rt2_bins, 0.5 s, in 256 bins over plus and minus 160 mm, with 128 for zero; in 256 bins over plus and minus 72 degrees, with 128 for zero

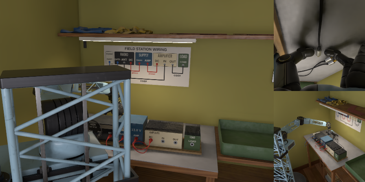R 738 -479 6, -9 -29 -95, 92 -38 3, 29, tips 0 -27 157, 30 126 156, 0 25 160, -30 124 157. Base. Camera -719 98 636, 88 -40 -24, -41 -91 1

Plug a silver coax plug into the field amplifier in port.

0 129 131 128 128 128 128 220 128 131 128 128 128 128 128 124 128 128 128 128 128 128 128
